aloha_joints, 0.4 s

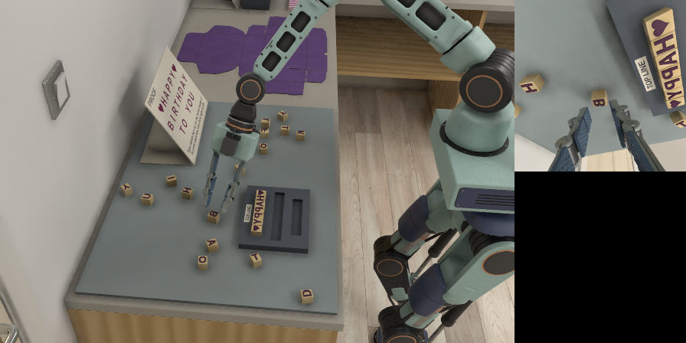R joints 30 56 38 100 -9 19 102, 607 96 867, 25 42 -87, -95 26 -15, 32. Torso joints 399. Base. Camera 437 1048 1793, 6 -75 -65, -100 -8 1
[0.525, 0.973, 0.657, 1.740, -0.166, 0.340, 1.776, 0.23, 0.399, 0.000, 0.000, 0.000]

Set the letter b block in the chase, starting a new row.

[0.186, 0.900, 0.392, 1.578, -0.192, 0.573, 2.018, 0.23, 0.399, 0.000, 0.000, 0.000]
